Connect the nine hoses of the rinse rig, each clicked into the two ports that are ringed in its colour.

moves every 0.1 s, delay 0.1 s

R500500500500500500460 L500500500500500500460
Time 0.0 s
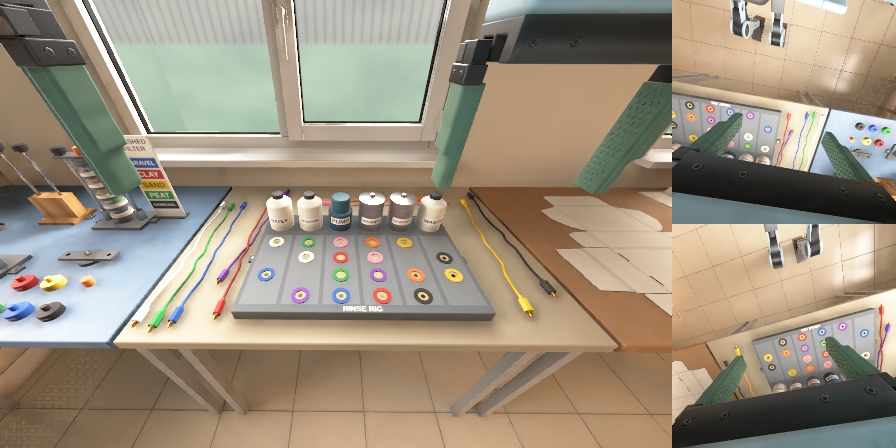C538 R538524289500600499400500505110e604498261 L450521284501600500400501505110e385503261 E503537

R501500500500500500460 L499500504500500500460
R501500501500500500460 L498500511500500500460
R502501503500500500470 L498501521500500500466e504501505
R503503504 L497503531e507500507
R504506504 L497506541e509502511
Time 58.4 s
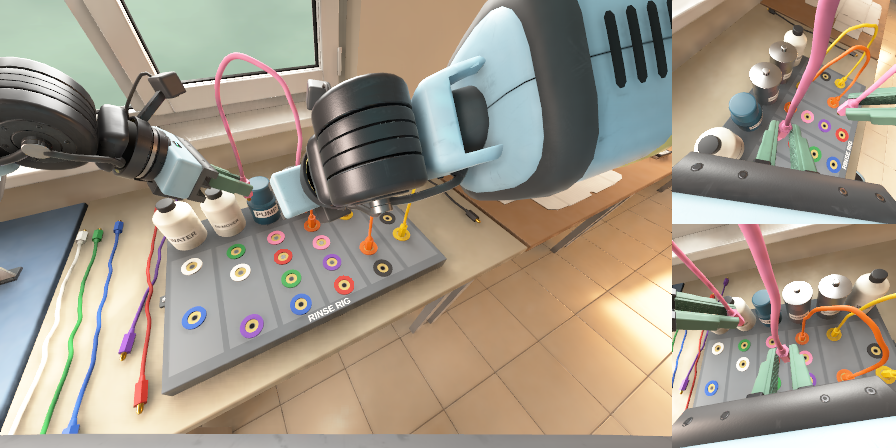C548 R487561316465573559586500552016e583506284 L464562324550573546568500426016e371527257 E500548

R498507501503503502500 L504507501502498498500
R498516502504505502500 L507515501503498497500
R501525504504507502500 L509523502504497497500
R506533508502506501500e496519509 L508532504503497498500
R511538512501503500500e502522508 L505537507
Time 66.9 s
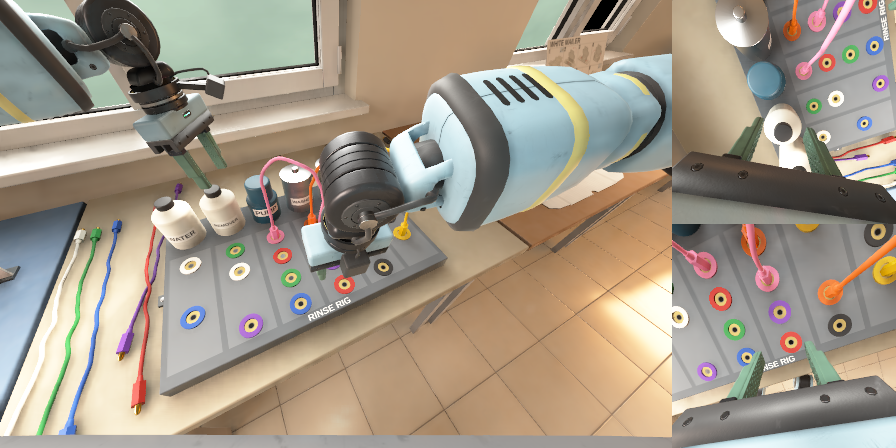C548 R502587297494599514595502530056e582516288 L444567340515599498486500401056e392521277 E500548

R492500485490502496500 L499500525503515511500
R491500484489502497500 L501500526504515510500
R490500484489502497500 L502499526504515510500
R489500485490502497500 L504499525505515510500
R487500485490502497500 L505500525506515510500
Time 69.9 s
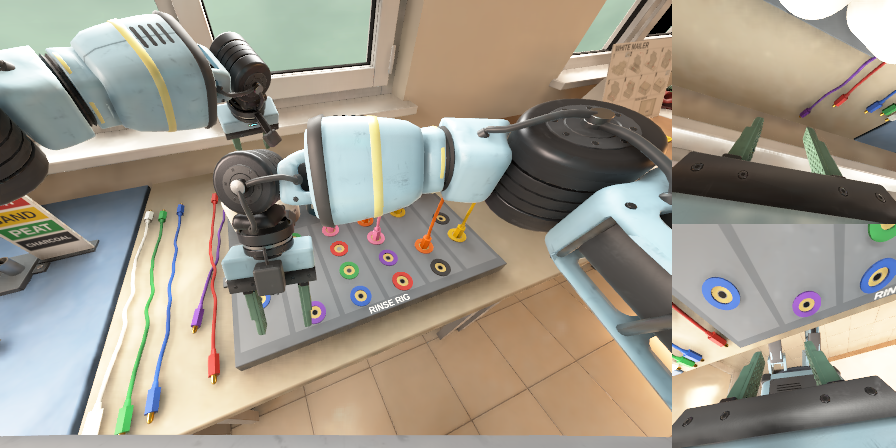C548 R482589274508587452598500518056e557531293 L453574376476587543413500451056e423522291 E500548

B493532523
B494528521
B495524518
B496519514
B498513509
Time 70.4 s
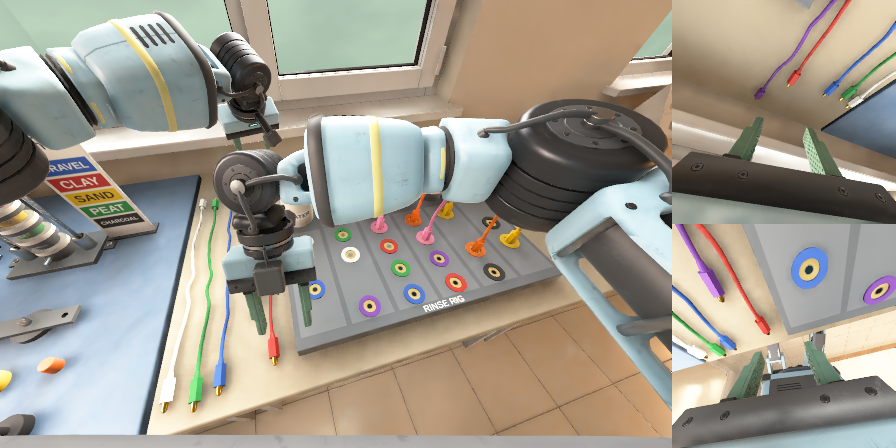C548 R482589274508587452598500518056e556531293 L453574376477587543413500451056e422522291 E500548

B499506505
hold
hold
hold
hold
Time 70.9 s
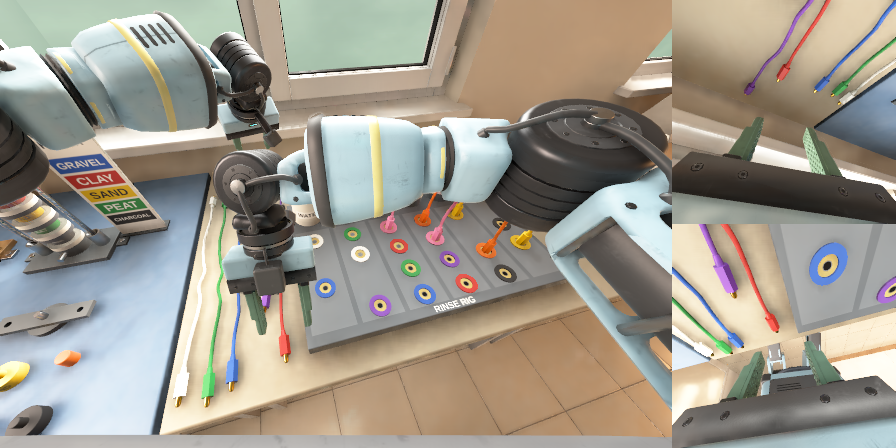C548 R482589274508587452598500518056e554531293 L453574376476587543413500451056e420522290 E500548

hold
R499500499499500500500 L501502501501502501500
R498501499497500499500 L502504502502504501500
R496502498495500499500 L503507503504507502500
R495503498493500499500 L504510504506509503500
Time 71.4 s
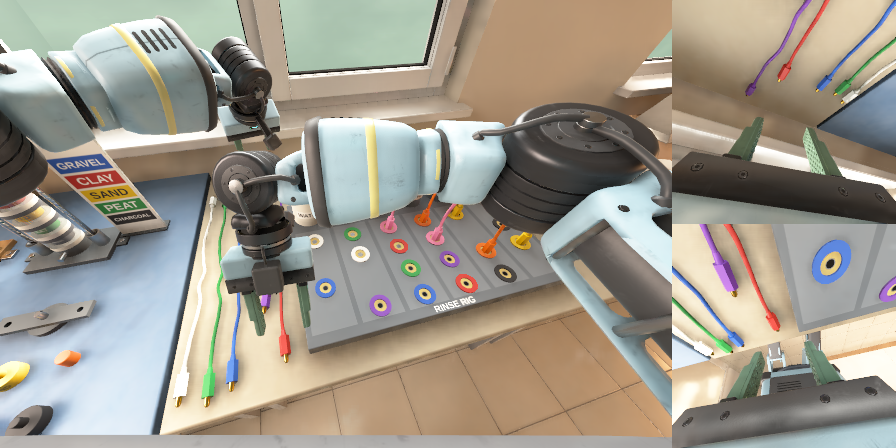C548 R481590274509586449598500518056e554532293 L453575377477586546411500455056e419522290 E500548

R496504497492500499500 L505515505508511504500
R497506497490499498500 L506520504509512504500
R498507498491498498500 L506526502508512503500
R499508499493498498500 L505529501507510502500
R500507499496499499500 L504527500504506501500
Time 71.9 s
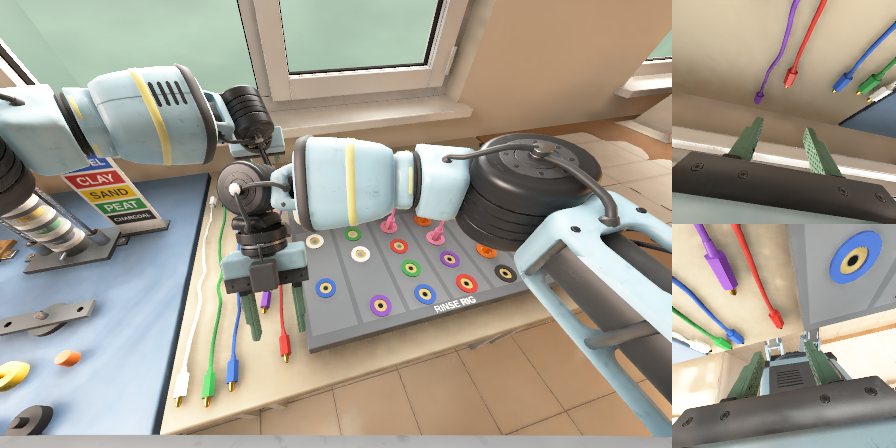C548 R480592273512577437598500520056e549539293 L456585379483577562403499474056e414526289 E500548

R501506500498500500500 L502523500502502500500
R501504500499500500500 L500516500
R500503500 L500511499
R500502500 L500505500
R500501500
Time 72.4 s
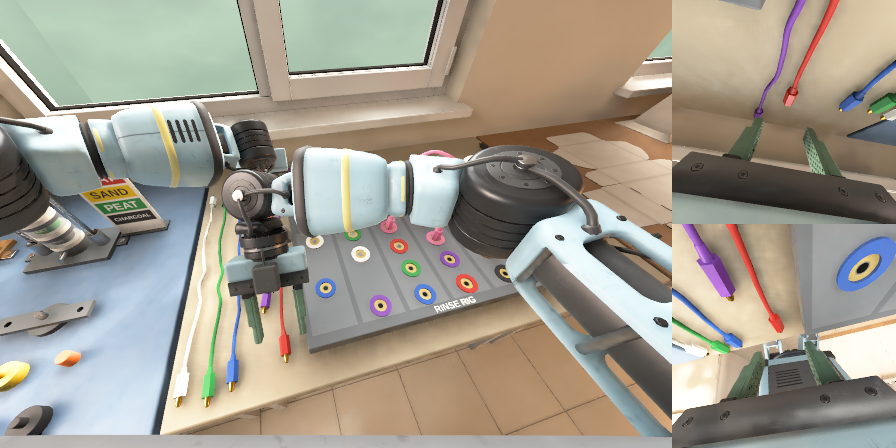C548 R480595272513574434598500520056e548542292 L457595378485575565403500477056e413531290 E500548

hold
hold
R499505500500500500471 L500505499500501500477
R498511500 L500511498
R497517500500501500500 L499517498
R497519500 L500519499
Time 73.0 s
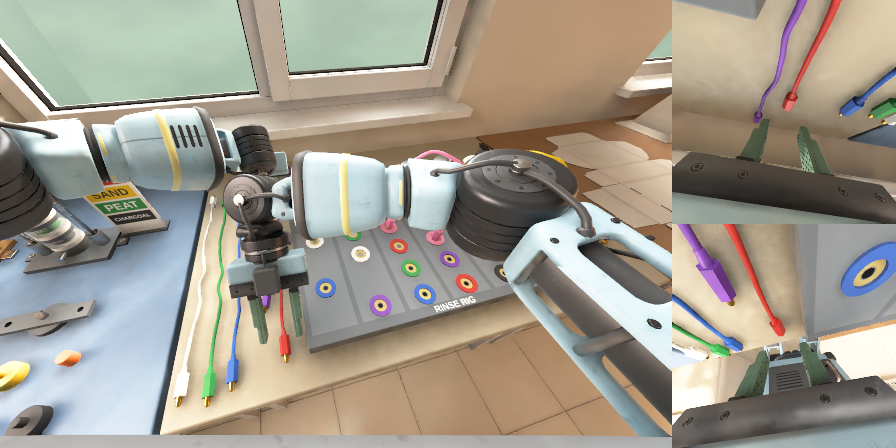C548 R479597272513574434598500520036e547544292 L457598378486575565402500478033e413533290 E500548

R498519500 L500520499500501500500
R499518500 L500518500
R500514500 L499514500
R500509500 L500510500
R500505501 L500505500
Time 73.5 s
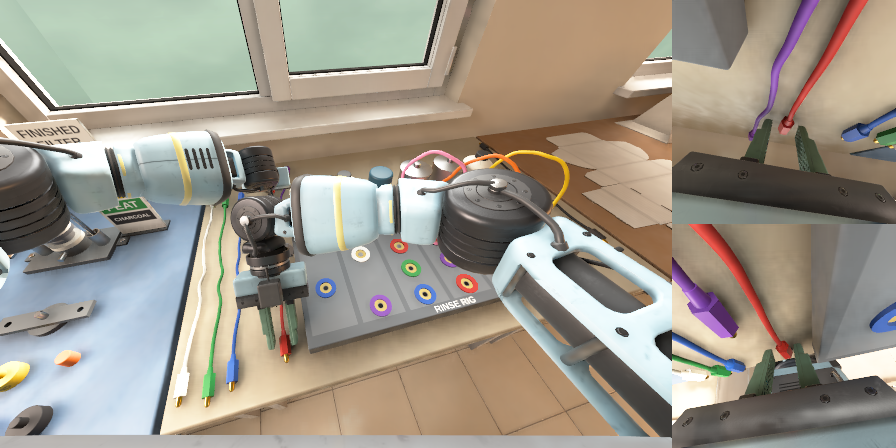C548 R479607272513574434598500519027e546549291 L457607378486575565402500479033e413538291 E500548

R500503500 L500503500
hold
R500504500
R500504500501501499473 L500503500500500500467
hold
R501504501500500499500
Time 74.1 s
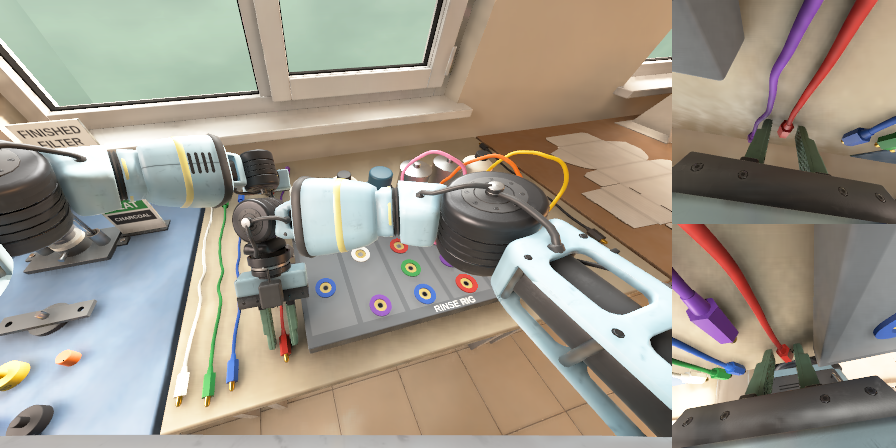C548 R478608272512574434598501519021e546550292 L457608378486574565402500479032e413539291 E500548

hold
hold
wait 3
R502501501 L498497500
R502498501 L498488500
R502492500 L500475500
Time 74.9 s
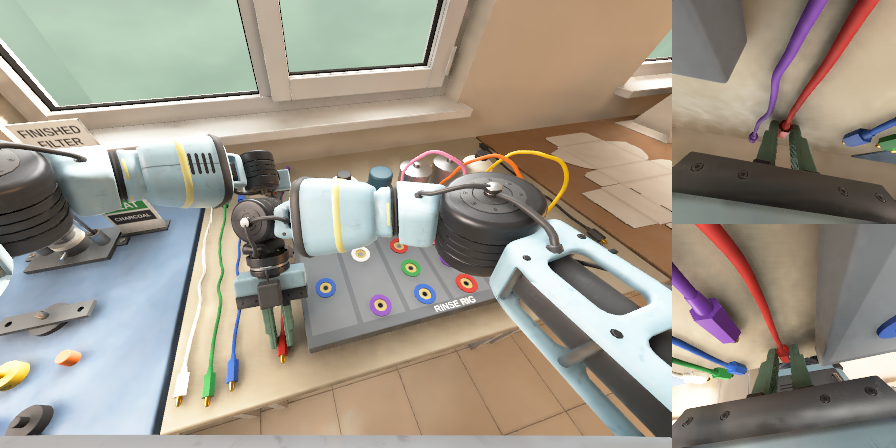C548 R478608272512574434598500519016e545550291 L457608378486574565402500479016e413539291 E500548

R501486500 L501465499
R501483500 L501456499e498473497
R501481500 L502450499
R502479501500500500500 L503447498499500500500
R502479502 L503447497
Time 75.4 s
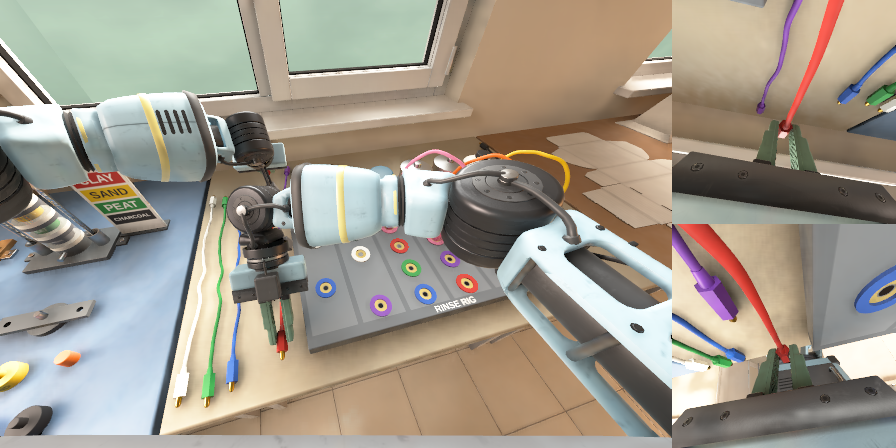C548 R479600272513574434598500519016e547545292 L457588377486574565402500479016e411527289 E500548

R503480502501500500500 L504448496499500500500
R505480502502500501500 L505449494497499499500
R508481504505499501500 L508449492495498499500
R512482506508498501500 L511453489493498498500
R519488508511495502500 L515469485489495497500
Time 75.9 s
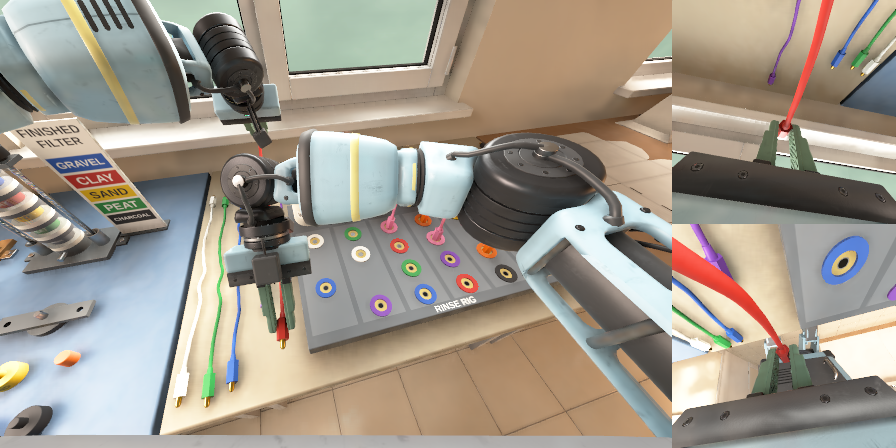C548 R481589274512577438598500519016e551538293 L460559374486578561402500478016e413514286 E500548

R526494509514493504500 L516486482485492496500
R531498509514491504500e531479500 L517497481485491496500
R533499509514489504500 L517501480486489495500
R533499509514489505500 L518503480487488494500
R534499508514489505500 L520504480487488494500
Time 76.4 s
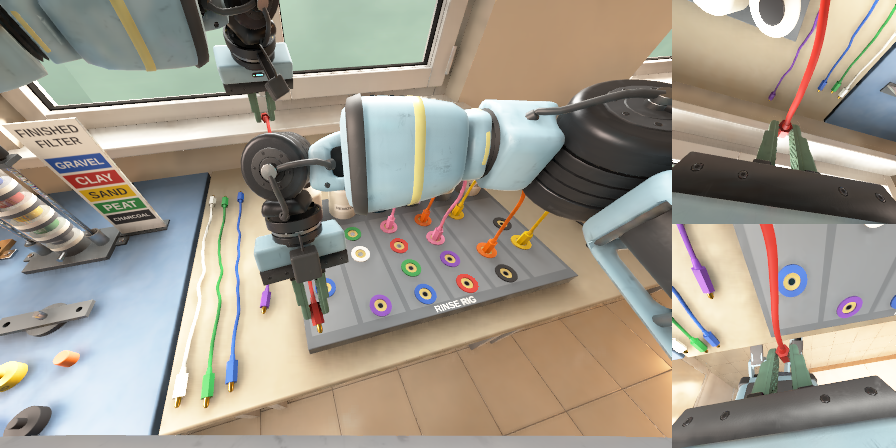C548 R495586279514591460594500533016e565527293 L468551365485591539407500464016e424509287 E500548

R536500508513489506500 L523505479487489494500
R537500508513489506500 L525505479487489493500
R537500507512489507500 L526506479488488492500
R537500507512489507500 L527506478488488492500
R536500507512489508500e550498480 L528507478488489491500
